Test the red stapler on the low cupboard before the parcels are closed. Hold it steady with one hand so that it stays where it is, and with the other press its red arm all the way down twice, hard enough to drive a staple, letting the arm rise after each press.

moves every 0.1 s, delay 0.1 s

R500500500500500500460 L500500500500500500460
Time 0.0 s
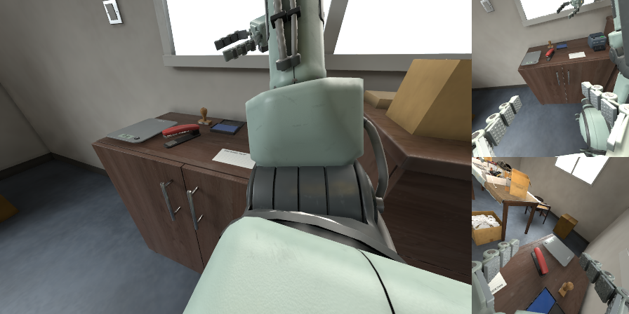C533 R492496385408535482473478594116e514454321 L425499242515549586598503481116e404539144

R496503500499501499460 L500504508500501500460
R490509499498503498460 L499509520500502500460
R484515498497506497500 L498515532501504499500
R480518498497508496460 L498518541502505499460
R478520497496508495460 L498521546502506499463
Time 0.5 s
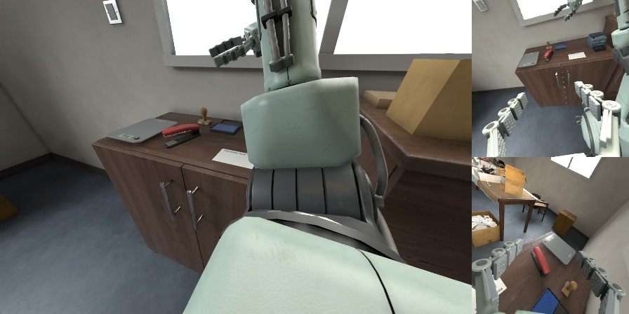C533 R486502384408538489481483597093e507453318 L425505255520548585597502476083e401543153

R479521497496509495460 L498522547502506499500
R481519496496509495460 L498522547502506499500
R483518495496509495460 L499522547502506499500
R485518496496509496460 L499523547502505499500
R486517495496509496465 L499523547502505499500
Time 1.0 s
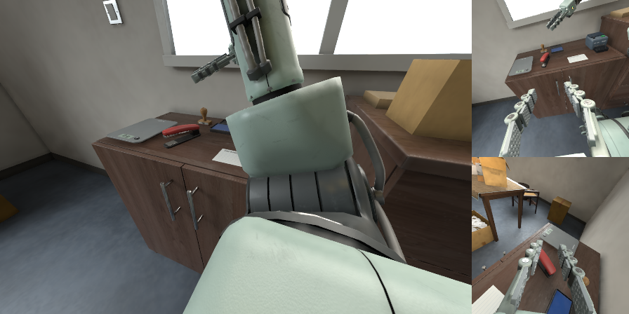C533 R476513382411546501497491600020e494454311 L424517281532546583593501464060e398551172

R487517494496509496500 L500522547502505499500
R488517494496509496500 L500522547501506499500
R490516493495510497500 L501522548501506499500
R492516492495510497500 L502522548502505499500
R493515492496509497500 L502522547502505499500
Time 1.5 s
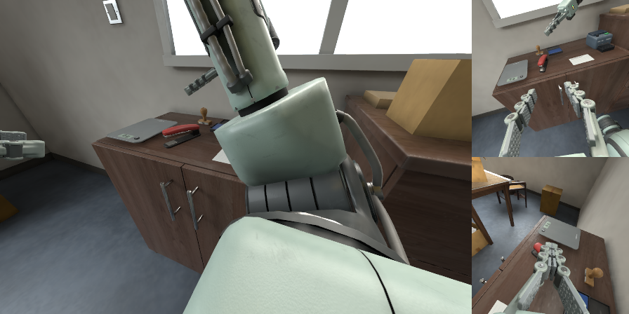C533 R470522378416552513515500599000e482456303 L424529308542543580589500453060e400557193

R493515492496509498500 L502523547502505500500
R494516490496510498500 L503522548502505500500
R495516489496510498500 L505521547502505499500
R496516489496510499500 L506520547502505499500
R496517488495510500500 L506520548502505499500
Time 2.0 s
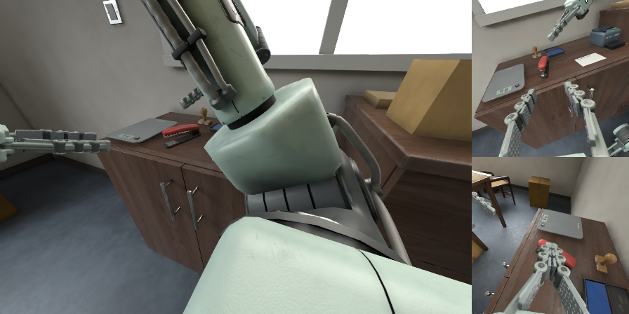C533 R466531373421556525534506594000e473460293 L427541334552540576582500443060e407559214

R496517488495509500500 L506518545502505499500
R496516489496508500500 L505516540501504499500
R497513491497506500500e494503489 L504512532501502500500
R498509493498504501500 L504509522501501500500
R499505495499502501500 L502504513501501500500
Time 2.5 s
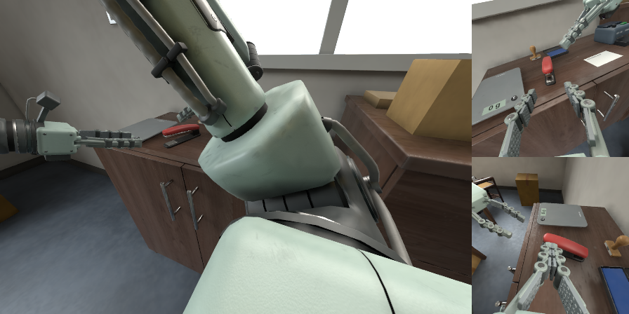C533 R465538368424557532546512588000e469462287 L429549352558538572578499437060e415555230

hold
hold
R500500500
L500501500
L504505506
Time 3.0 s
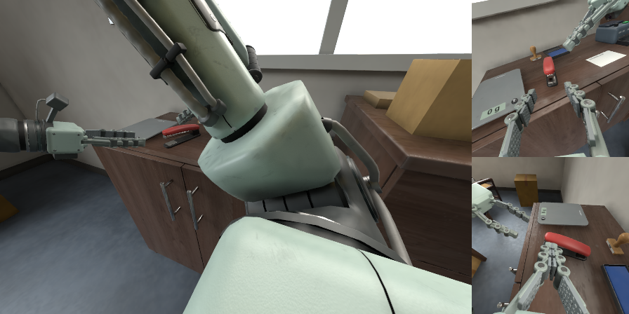C533 R464539367424557532547513587000e468462287 L430550354559537572577500437060e417554233

L511513515501499500500
L519518523501499499500
L523518527
L521515525e516495518
L516511520e510490513
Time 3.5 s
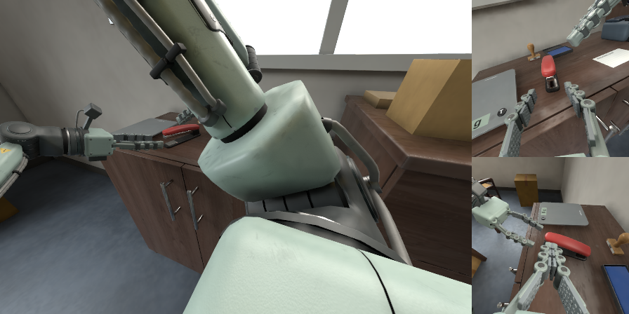C533 R464539367424557532547513587000e468462287 L438558365559536572578500437060e424555240

L512508515e504487508
L508505510e499485504
L503503505e498489501
Le498495500
hold
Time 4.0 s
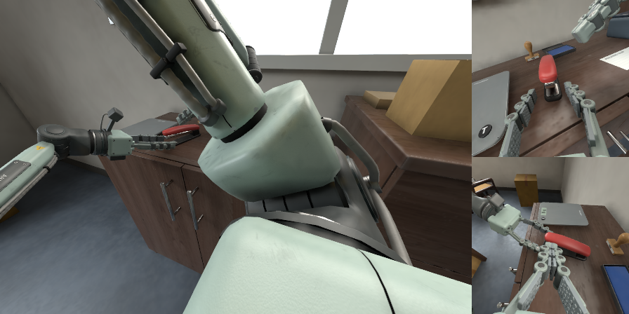C533 R464539367424557532547513587000e468462287 L443561371559536573578500437060e426549244

L500500500
L501499500500500500467
R494500503
R486501507
R479503510500500499500
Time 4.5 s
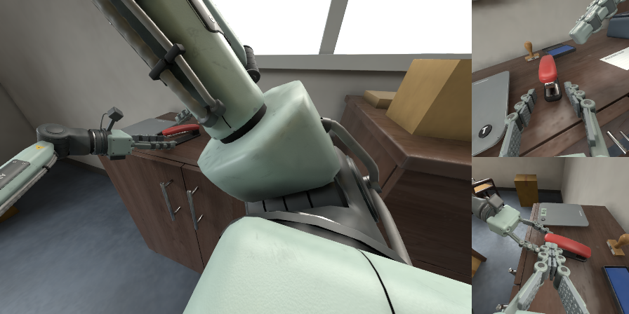C533 R463539368424557532547513587000e468463287 L443561371558536573578500437060e426549244

R475504512
R476505512
R481508509
R488513506e495505505 L499501501
R494517503500501500500
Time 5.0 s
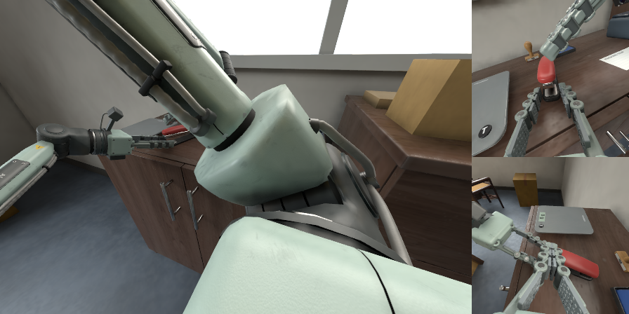C533 R450544374425558532547512587000e461468288 L443561371559536572578500437037e426549244

R497519500
R499519498
R500520498
R501523498
R503523498
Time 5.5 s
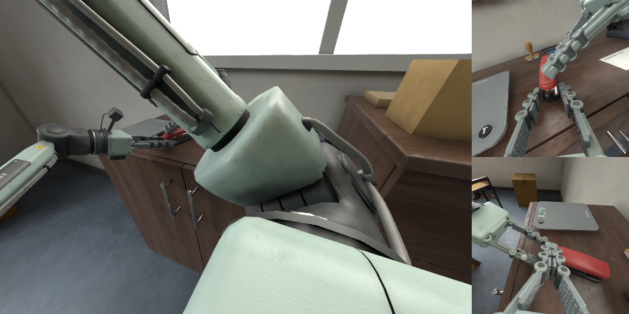C532 R449551374424556533547512588000e459472292 L443561371559536572578500437037e426549245

R504522498e498505510
R504524498
hold
hold
R502515499
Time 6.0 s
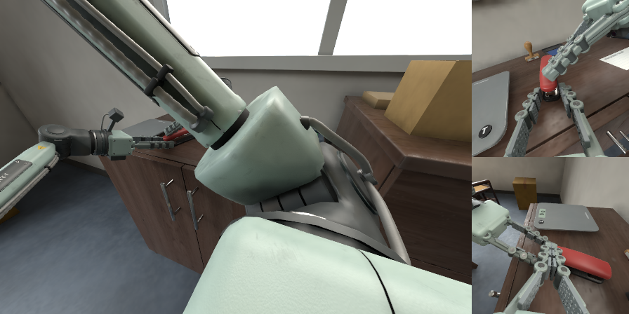C532 R449551374422553534546511588000e459472294 L443561372559536572578500437037e426549246

R501506501
R501495502
R501485503
R501486502
R500488501e505493494
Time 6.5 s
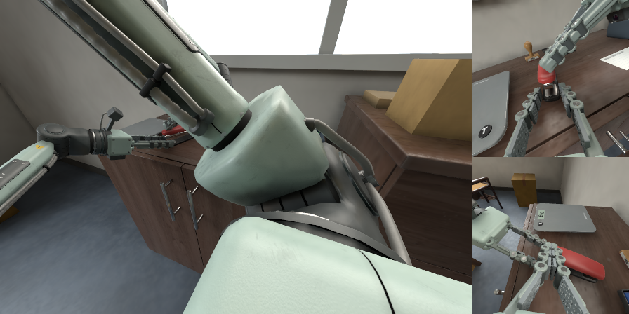C533 R450546374425558533548513587000e460469288 L443560371559536572578500437037e426549244

R499492501
R500499500
R500508500
R500514499
R500517499
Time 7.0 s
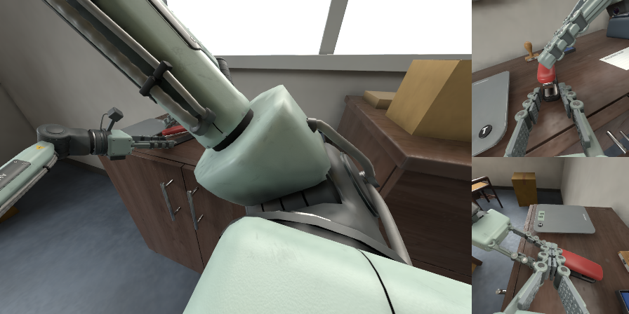C533 R450547374425558533548513587000e460469289 L443561371559536572578500437037e426549244

R500518498
R500522498
R501524498
R503522498e498506510
R503523498
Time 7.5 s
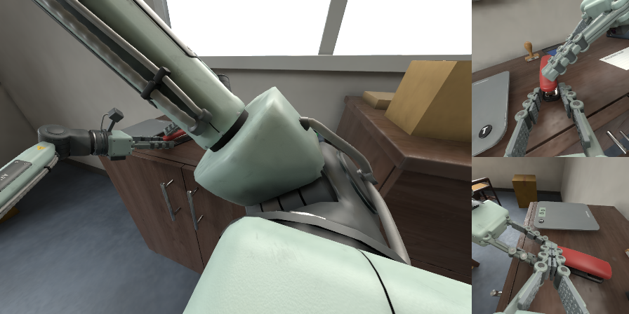C532 R449551374423555534547512588000e458472293 L443561371559536572578500437037e426549245

R503524498
hold
hold
R502515499
R501506501
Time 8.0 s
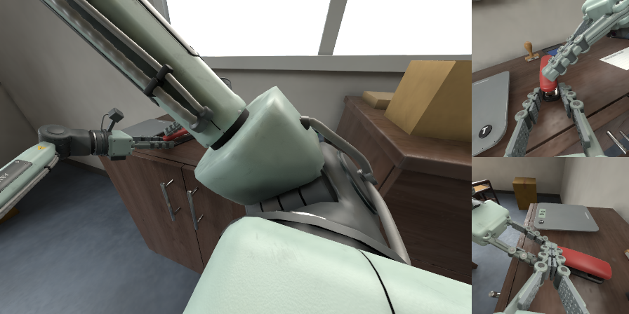C532 R449551374423554534547512588000e459471293 L443561371559536572578500437037e426549245

R501494502
R502483503
R503481501e508491490
R504481499e509490490
R503486499
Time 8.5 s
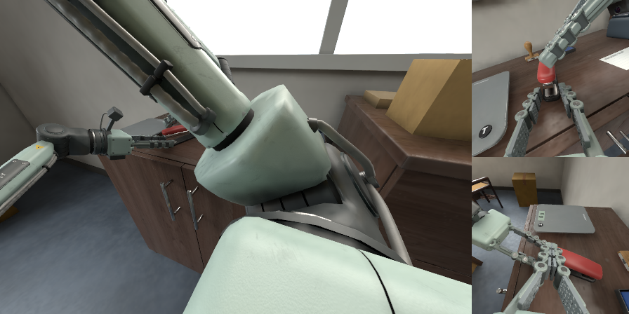C533 R451542374425558532547513587000e462467287 L443561371559536572578500437037e426549244

hold
hold
hold
R508495499500500500540 L499501500500500500523
R516488497500499500540
R524483495500499501540
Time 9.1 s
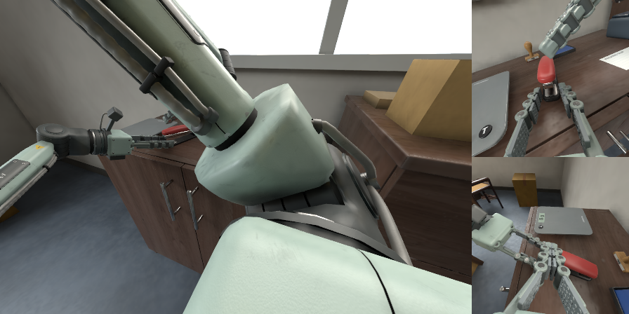C533 R453540373425558532547512587000e464465286 L443561371559536572577500437037e426549244

R528482494500500500540 L500501500
R531482494500500500540
R531482493499499500540e520485501 L499499499
R528486494499499500530e520486502 L494495493
R524490495 L488489484
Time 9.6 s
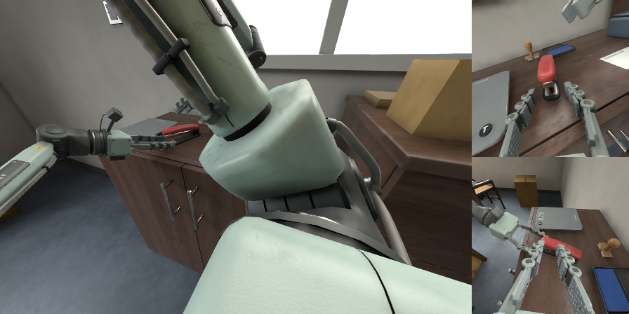C533 R469530370424558531546513588041e474458286 L442561370559536572578500437060e425549243

R518493496500500500500 L479484474
R512495498 L474480468500500500500
R506498499 L472478465
L473477467
L478481474
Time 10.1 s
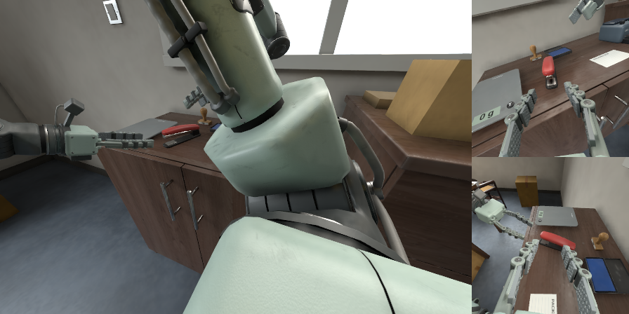C533 R477527368424558531546513588050e477456287 L430551355558536573578500438060e411548228

L485486481
L493493490
hold
R500500500
hold
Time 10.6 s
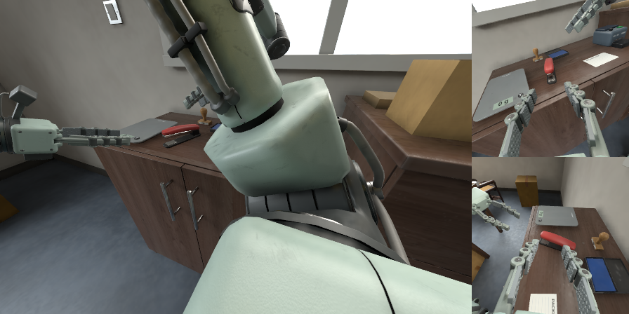C533 R477527368424558531546513588050e477456287 L424545348558536573578500437060e409546224

hold
hold
hold
hold
hold
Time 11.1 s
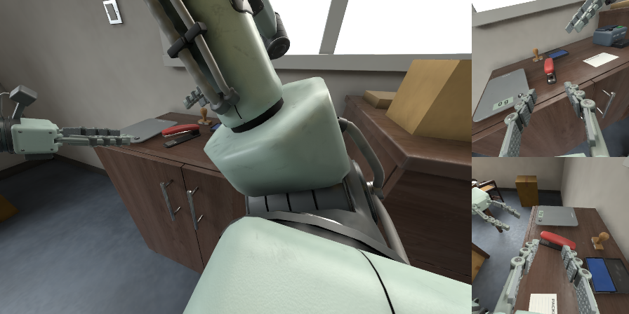C533 R477527368425558531546513588050e477456287 L424545348559536573578500437060e409546224

hold
hold
hold
hold
hold
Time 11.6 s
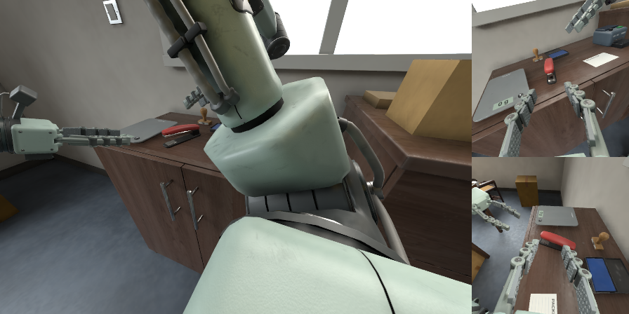C533 R477527368424558531546513588050e477456287 L424545348559536573578500437060e409546224

done
